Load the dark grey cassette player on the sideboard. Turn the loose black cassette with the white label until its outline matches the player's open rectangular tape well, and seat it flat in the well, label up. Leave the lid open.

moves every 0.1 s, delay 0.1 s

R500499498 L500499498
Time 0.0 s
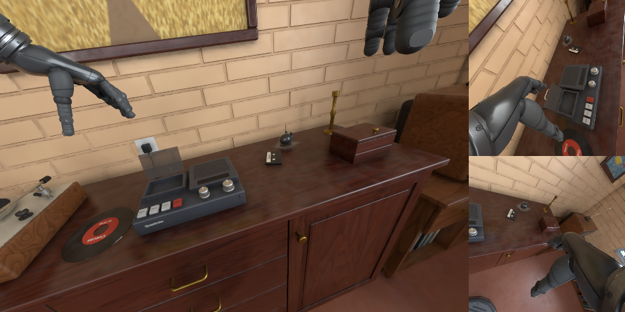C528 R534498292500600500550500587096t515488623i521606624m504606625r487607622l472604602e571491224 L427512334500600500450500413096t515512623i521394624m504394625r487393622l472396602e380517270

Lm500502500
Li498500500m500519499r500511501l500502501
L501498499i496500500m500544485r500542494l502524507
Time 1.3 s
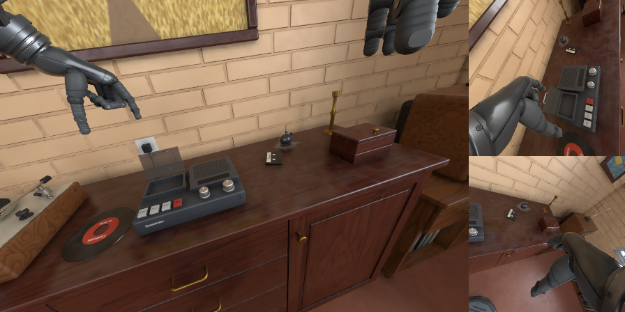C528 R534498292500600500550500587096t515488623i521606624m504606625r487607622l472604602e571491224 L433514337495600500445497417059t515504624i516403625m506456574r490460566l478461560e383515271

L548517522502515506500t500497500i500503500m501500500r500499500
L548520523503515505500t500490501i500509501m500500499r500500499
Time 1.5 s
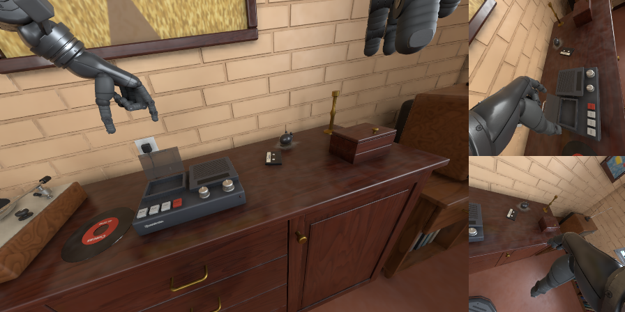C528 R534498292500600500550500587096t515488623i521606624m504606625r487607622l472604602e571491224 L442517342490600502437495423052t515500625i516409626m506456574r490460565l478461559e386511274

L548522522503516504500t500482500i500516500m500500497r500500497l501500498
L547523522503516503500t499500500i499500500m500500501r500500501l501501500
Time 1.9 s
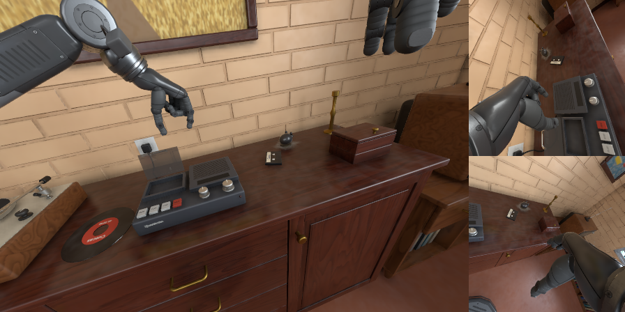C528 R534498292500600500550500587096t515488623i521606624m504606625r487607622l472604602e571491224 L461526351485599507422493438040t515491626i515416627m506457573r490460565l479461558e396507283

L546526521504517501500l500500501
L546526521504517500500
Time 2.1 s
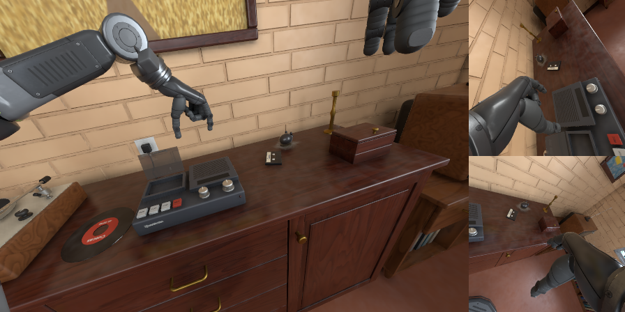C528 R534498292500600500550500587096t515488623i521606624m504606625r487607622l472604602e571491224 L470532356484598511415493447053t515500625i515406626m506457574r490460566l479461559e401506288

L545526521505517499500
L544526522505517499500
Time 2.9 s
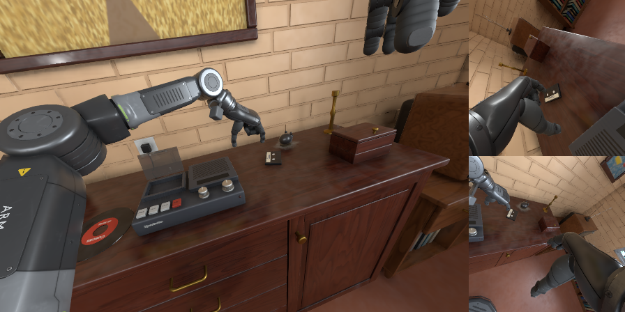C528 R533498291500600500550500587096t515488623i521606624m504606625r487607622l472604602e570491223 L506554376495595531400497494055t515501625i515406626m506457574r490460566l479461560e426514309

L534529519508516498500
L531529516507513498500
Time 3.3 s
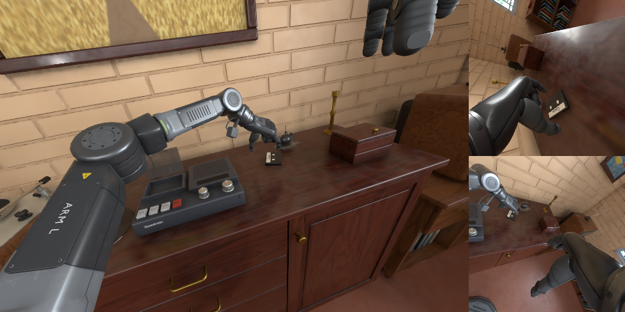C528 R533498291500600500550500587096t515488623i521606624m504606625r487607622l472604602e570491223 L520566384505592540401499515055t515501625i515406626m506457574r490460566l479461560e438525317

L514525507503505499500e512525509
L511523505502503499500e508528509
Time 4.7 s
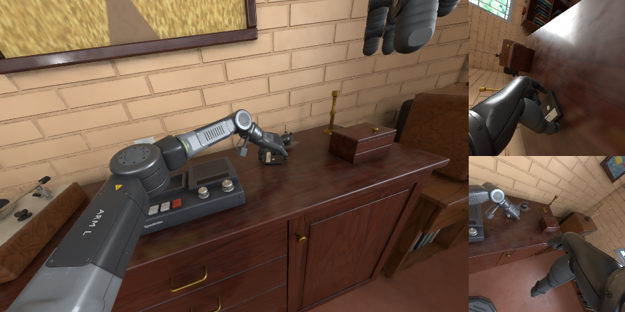C528 R533498291500600500550500587096t515488623i521606624m504606625r487607622l472604602e570491223 L527581387510590542403500522050t515498625i515409626m506457574r490460566l479460560e443539322

Lt500493500i500506500m500500499r500500499l500500499
L500500499t501502500i500497500m500500501r500500501l500500501
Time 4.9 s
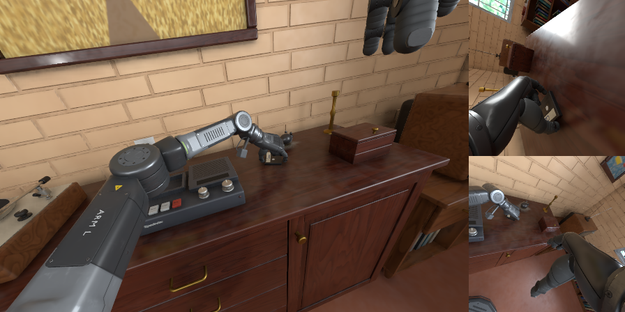C528 R533498291500600500550500587096t515488623i521606624m504606625r487607622l472604602e570491223 L527582387510590543403500522047t514496625i515411626m507457573r490460565l479461559e443539322

Lt501499500i500502500
Lt501497500i500504500
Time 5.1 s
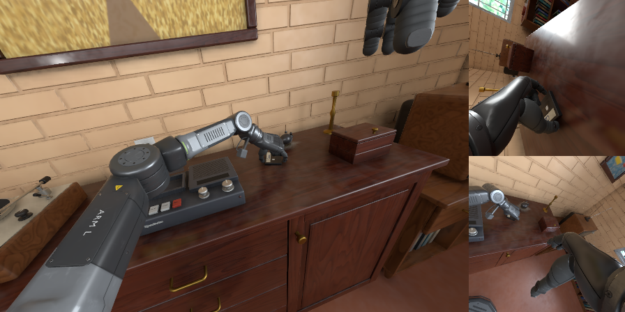C528 R533498291500600500550500587096t515488623i521606624m504606625r487607622l472604602e570491224 L527582387510590543403500522046t514495625i515411626m506457574r490460566l478461559e443539322

Li500503500
Li501504500
Lt501496500i501504500
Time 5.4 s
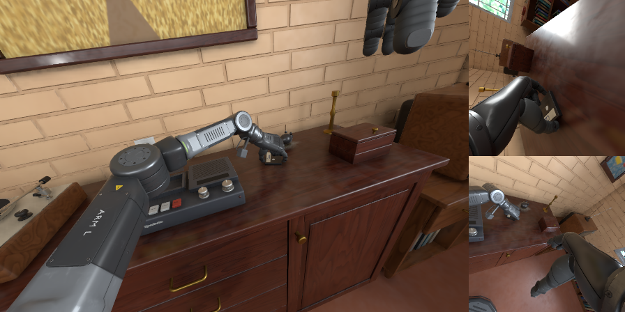C528 R533498291500600500550500587096t515488623i521606624m504606625r487607622l472604602e570491224 L527582387510590543403500522043t514493624i515414625m506456574r490460566l478461560e443539322

hold
Lt501496500i500505500
Lt501501500i500501500
Lt501496500i500505500l501500499
Lt501491500i501509500m500500497r500500497l501500497
Lt501486499i501513499
Lm500500497r500500497l501500497
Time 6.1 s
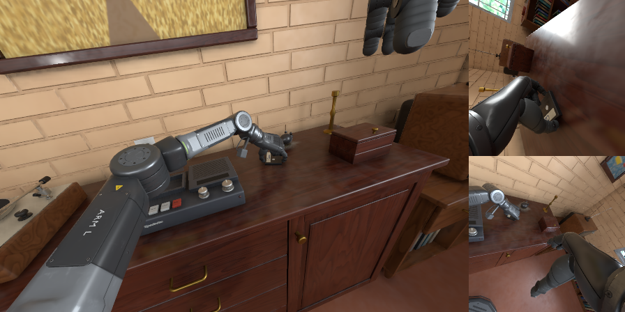C528 R533498291500600500550500587096t515488623i521606624m504606625r487607622l472604602e570491224 L527582387510590543403500522041t514492624i515416625m506456573r490460565l479461559e443539322

Lt502486499i502514499m500500497r500500497l501500497
Lm500500497r500500497
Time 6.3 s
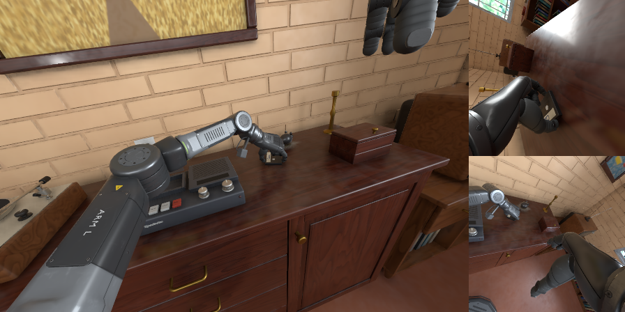C528 R533498291500600500550500587096t515488623i521606624m504606625r487607622l472604602e570491224 L527582387510590543403500522039t514491624i515417625m506456571r490460563l479461556e443539322

Lm500500497r500500497l500500498
Lt501486499i501514499m500500497r500500497l500500498
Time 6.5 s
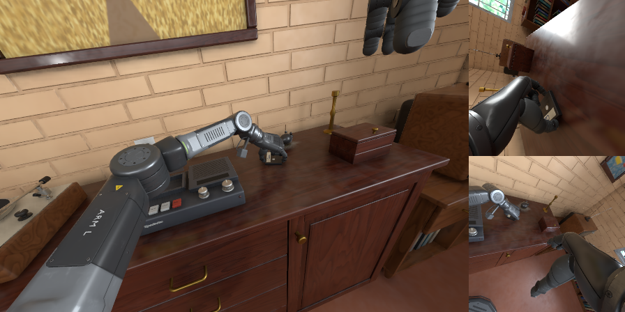C528 R533498291500600500550500587096t515488623i521606624m504606625r487607622l472604602e570491224 L527582388510590543403500522039t514491624i515417625m506456569r490460561l479461555e443539322

L498492498500499501500
L494480497500497501500m500500497r500499498l500499498
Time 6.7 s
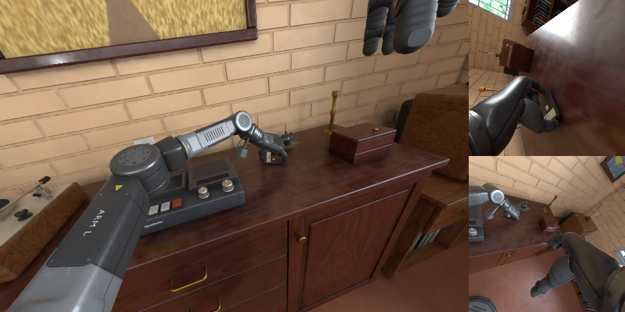C528 R533498291500600500550500587096t515488623i521606624m504606625r487607622l472604602e570491223 L527582387510590543403500522039t514491624i515417625m506456567r491460559l479461553e443539322

L489467495500493500500
L482463492500488500500
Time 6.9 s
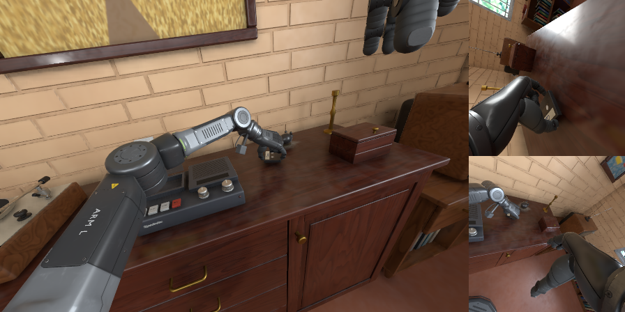C528 R533498291500600500550500587096t515488623i521606624m504606625r487607622l472604602e570491223 L525577387508590543402500520039t514491624i515417625m506456565r491460558l479460552e442537321

L476463489499484501500m500499498r499499499l500499499
L473466488499482501500
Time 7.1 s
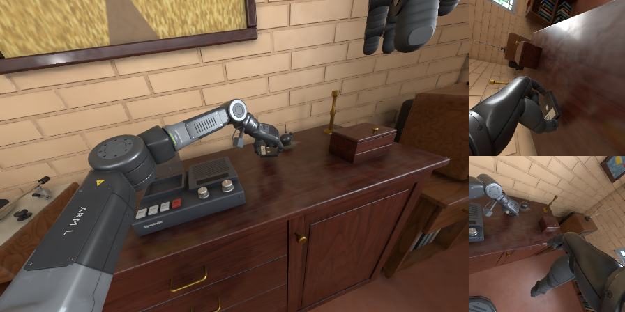C528 R533498291500600500550500587096t515488623i521606624m504606625r487607622l472604602e570491223 L521570386504590543401500510039t514491624i515417625m506456564r491459558l479460552e438533320

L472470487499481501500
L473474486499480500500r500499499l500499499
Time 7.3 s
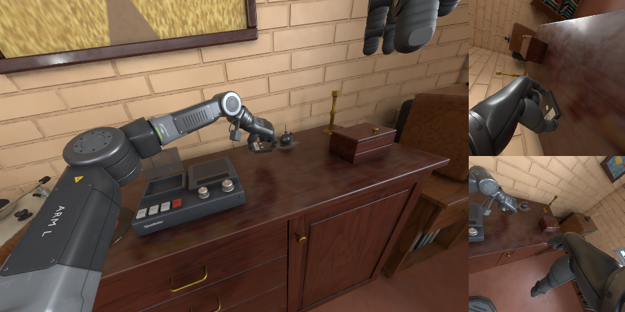C528 R533498291500600500550500587096t515488623i521606624m504606625r487607622l472604602e570491223 L515563383498590543400499497039t514491624i515417625m506455563r490459557l478459551e433527317

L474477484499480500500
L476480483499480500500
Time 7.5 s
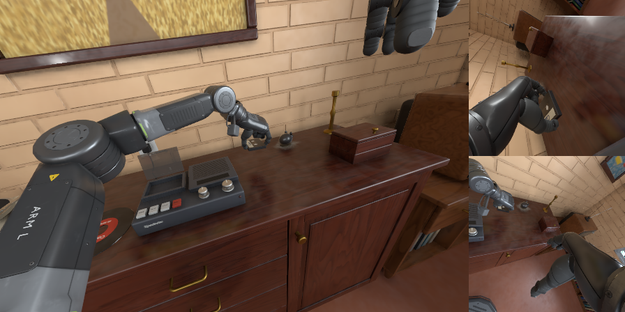C528 R533498291500600500550500587096t515488623i521606624m504606625r487607622l472604602e570491223 L509559381492591541401499483037t515489624i515419625m506455563r490458556l478458551e428522314

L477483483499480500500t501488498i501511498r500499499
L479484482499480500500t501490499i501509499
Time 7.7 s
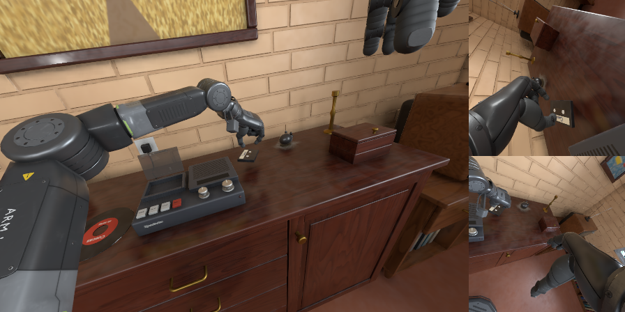C528 R533498291500600500550500587096t515488623i521606624m504606625r487607622l472604602e571491224 L504555377487591539405499470020t515478623i516430624m506455563r490458556l478458551e424518310

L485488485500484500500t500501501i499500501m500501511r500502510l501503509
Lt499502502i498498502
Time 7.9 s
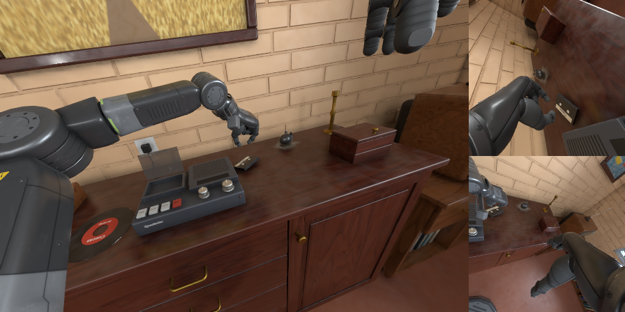C528 R533498291500600500550500587096t515488623i521606624m504606625r487607622l472604602e571491224 L500552374482591537410500457010t516471623i517437624m506455563r490457556l478458551e421514307

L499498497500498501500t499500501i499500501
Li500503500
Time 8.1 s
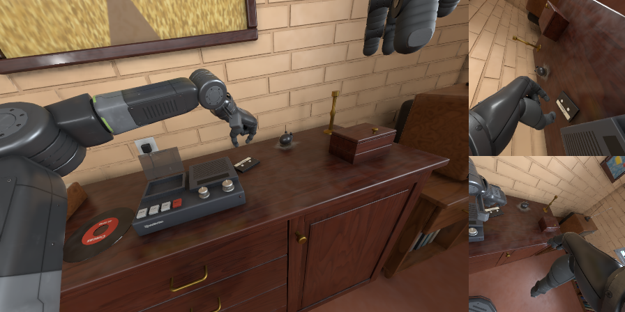C528 R533498291500600500550500587096t515488623i521606624m504606625r487607622l472604602e571491224 L499552373481591537411500454015t515475624i515433625m506457573r490460565l479461558e420512305

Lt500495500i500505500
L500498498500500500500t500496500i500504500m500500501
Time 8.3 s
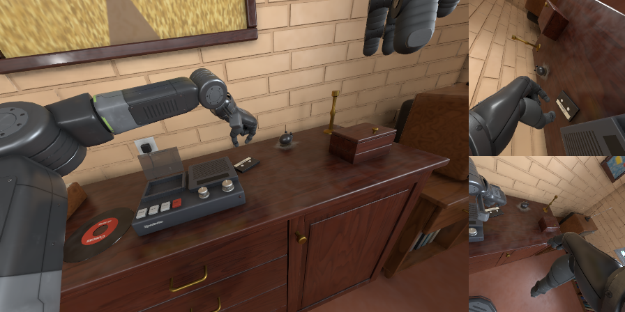C528 R533498292500600500550500587096t515488623i521606624m504606625r487607622l472604602e571491224 L499552373480591536412499453011t515472624i515435625m506456574r490460566l479461559e420512305

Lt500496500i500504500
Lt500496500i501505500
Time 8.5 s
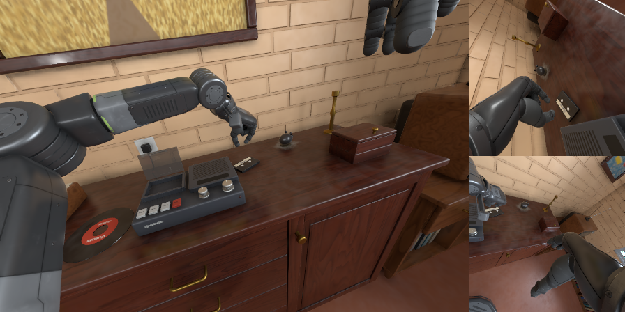C528 R533498291500600500550500587096t515488623i521606624m504606625r487607622l472604602e571491224 L499552373480591536412499453007t515470624i515438625m506457574r490460566l479461559e420512305

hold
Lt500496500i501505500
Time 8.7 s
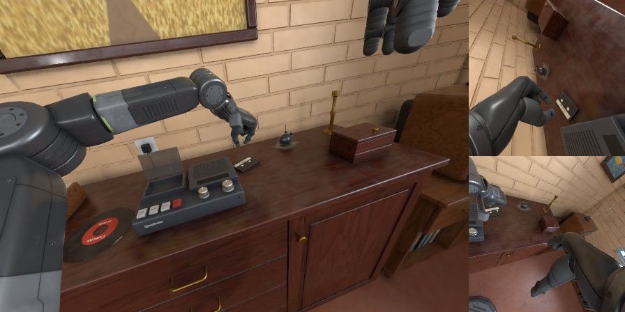C528 R533498291500600500550500587096t515488623i521606624m504606625r487607622l472604602e571491224 L499552373480591536412499453004t515467624i516441625m506457574r490460566l479461559e420512305

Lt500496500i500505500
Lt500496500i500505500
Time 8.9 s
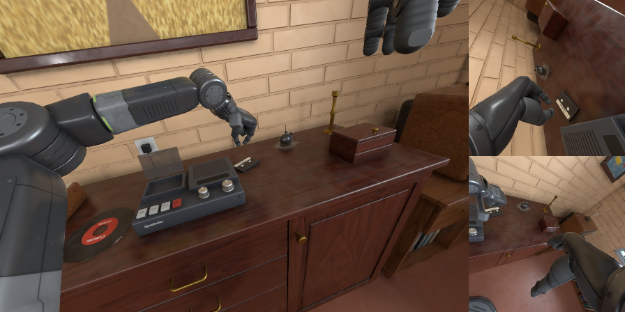C528 R533498291500600500550500587096t515488623i521606624m504606625r487607622l472604602e570491224 L499552373480591536412499453000t515465624i516443626m506457574r490460566l479461559e420512305

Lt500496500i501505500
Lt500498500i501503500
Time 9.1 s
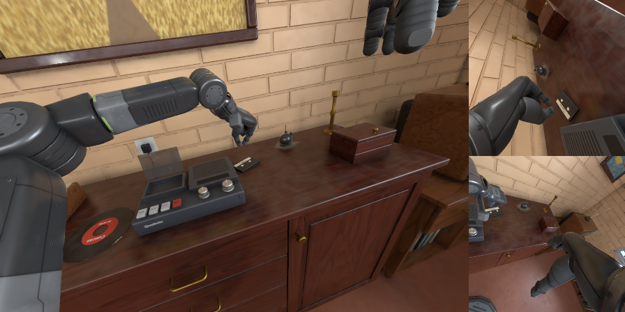C528 R533498291500600500550500587096t515488623i521606624m504606625r487607622l472604602e571491224 L499552373480591536412499453000t515463624i516446626m506457574r490460566l479461559e420512305

L503500502500496499500t500506500i499491499
L507501507498489498500t500512500i498484500
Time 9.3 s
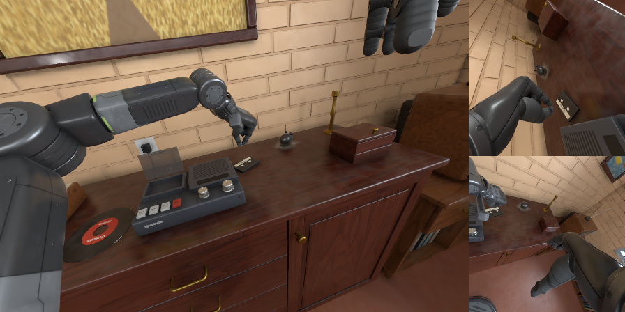C528 R533498291500600500550500587096t515488623i521606624m504606625r487607622l472604602e571491224 L499552373480591536412499453000t515462624i517448626m506457574r490460566l479461559e420512305

L510502511497484497500t500517500i498479500e522498506
L512503512496482497500t500518500i499481500e524505511
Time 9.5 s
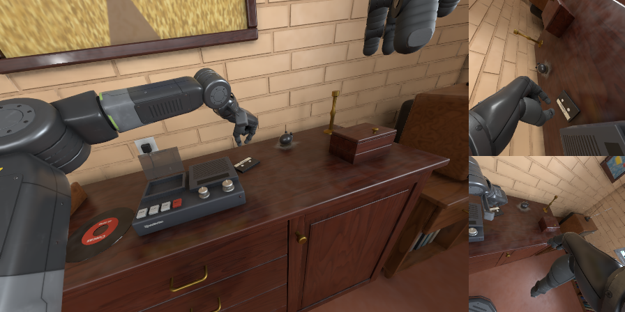C528 R533498291500600500550500587096t515488623i521606624m504606625r487607622l472604602e571491224 L500552375478592532416500445008t515470624i516437626m506456574r490460566l479461559e423511305

L511504512496481496500t500518500i500482500e522511514
L509503512496481495500t500518500i500483500e520514514
